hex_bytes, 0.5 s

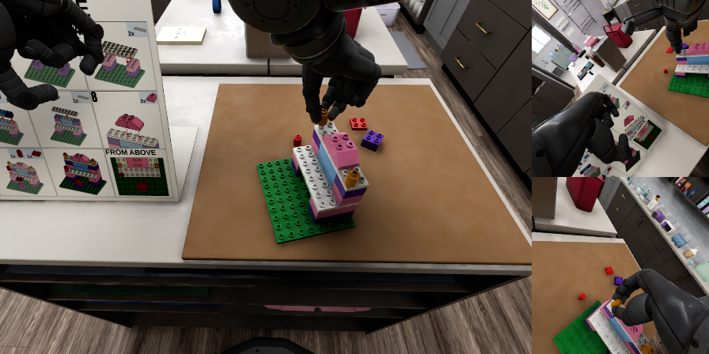R 85 249 310, 0 100 0, 82 0 58, 8, tips 15 35 125, 24 58 125, 7 58 126, -10 42 56, -22 42 51. L -210 165 247, 0 100 0, -37 0 -93, 21, tips 16 -22 107, 17 -72 108, 7 -44 74, -10 -41 66, -21 -39 59. Base. Head 2 42. Camera 386, 0 80 60, 100 1 0

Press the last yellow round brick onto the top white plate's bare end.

7FB80885481F8127E3FFF800800800800800800800800800800800800800800800800800800800800800C6F800800800800800800800800800800800800800800800800800800800800
